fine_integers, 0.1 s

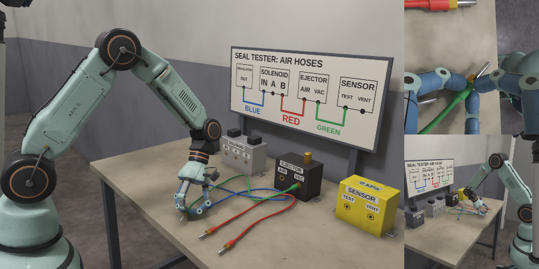R 309 -168 873, -51 -27 -82, -77 57 29, 11, tips 0 -16 132, 10 5 131, -12 8 132. Base. Camera -160 -843 1388, 59 75 -32, 79 -62 0
30889,-16785,87347,12292,-22054,-196,1125,0,-1553,13244,1003,549,13063,-1160,769,13241,0,0,0

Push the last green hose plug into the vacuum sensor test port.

30887,-16785,88848,12287,-22038,-212,0,0,-1166,13036,815,495,13015,-672,362,12934,2,1,0
